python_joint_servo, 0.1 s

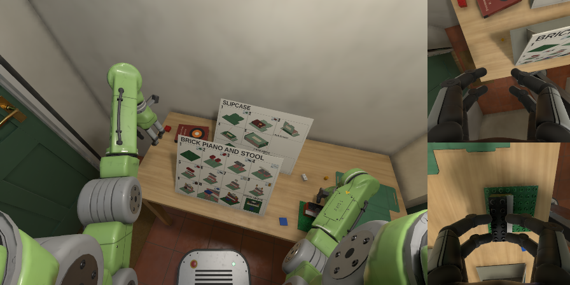R joints 46 -25 55 66 140 117 -65, 322 -451 73, -1 -2 -100, -94 35 1, 20, tips 18 -18 131, 18 18 131, -18 19 131, -18 -18 131. L joints 5 -9 96 25 59 -146 114, 520 237 306, 0 0 -100, -49 -87 0, 41, tips 19 28 146, 18 -29 147, -18 -28 146, -18 28 146. Torso joints 827. Base. Head 0 55. Camera 104 0 863, 57 0 -82, 0 -100 0
right.servo_j([0.796, -0.444, 0.956, 1.150, 2.439, 2.037, -1.127])
right.gripper.move(0.020)
right.move_thumb(0.018, -0.018, 0.131)
right.move_index(0.018, 0.018, 0.131)
right.move_middle(-0.018, 0.019, 0.131)
right.move_ring(-0.018, -0.018, 0.131)
left.servo_j([0.088, -0.150, 1.679, 0.428, 1.024, -2.555, 1.998])
left.gripper.move(0.041)
left.move_thumb(0.019, 0.028, 0.146)
left.move_index(0.018, -0.029, 0.147)
left.move_middle(-0.018, -0.028, 0.146)
left.move_ring(-0.018, 0.028, 0.146)
torso.move(0.827)
base.move(0.000, 0.000, 0.000)
head.move(0.000, 0.961)

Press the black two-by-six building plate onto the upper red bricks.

right.servo_j([0.800, -0.443, 0.949, 1.150, 2.450, 2.031, -1.126])
right.gripper.move(0.013)
right.move_thumb(0.018, -0.013, 0.131)
right.move_index(0.018, 0.013, 0.131)
right.move_middle(-0.018, 0.014, 0.131)
right.move_ring(-0.018, -0.013, 0.131)
left.move_index(0.018, -0.029, 0.146)
head.move(0.002, 0.960)
